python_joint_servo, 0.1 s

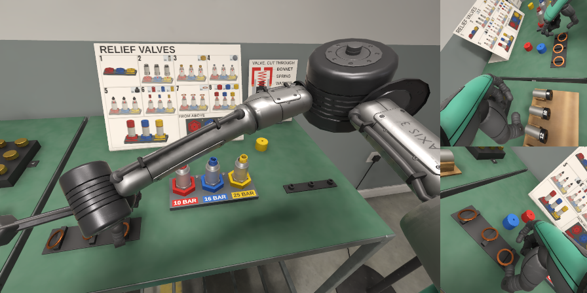R joints 109 19 -107 117 56 -79 101, 429 49 36, -3 -1 -100, 100 7 -3, 29, tips 16 17 107, 16 78 107, 6 44 74, -10 40 66, -22 39 60. L joints 116 75 -101 86 122 -72 -51, 521 361 152, 0 0 -100, -51 86 0, 13, tips 17 -27 107, 17 -67 108, 6 -43 74, -10 -41 66, -22 -40 59. Torso joints 219. Base. Head -22 31. Camera 152 -33 430, 71 -32 -63, -37 -93 6
right.servo_j([1.896, 0.325, -1.864, 2.042, 0.977, -1.373, 1.768])
right.gripper.move(0.029)
right.move_thumb(0.016, 0.017, 0.107)
right.move_index(0.016, 0.078, 0.107)
right.move_middle(0.006, 0.044, 0.074)
right.move_ring(-0.010, 0.040, 0.066)
right.move_little(-0.022, 0.039, 0.060)
left.servo_j([2.024, 1.304, -1.759, 1.509, 2.136, -1.250, -0.892])
left.gripper.move(0.013)
left.move_thumb(0.017, -0.027, 0.107)
left.move_index(0.017, -0.067, 0.108)
left.move_middle(0.006, -0.043, 0.074)
left.move_ring(-0.010, -0.041, 0.066)
left.move_little(-0.022, -0.040, 0.059)
torso.move(0.219)
base.move(0.000, 0.000, 0.000)
head.move(-0.380, 0.539)

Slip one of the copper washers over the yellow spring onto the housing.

right.servo_j([1.878, 0.327, -1.878, 2.039, 0.950, -1.355, 1.767])
right.move_thumb(0.016, 0.017, 0.106)
right.move_little(-0.021, 0.039, 0.060)
left.move_middle(0.006, -0.044, 0.073)
left.move_ring(-0.010, -0.041, 0.065)
head.move(-0.378, 0.539)
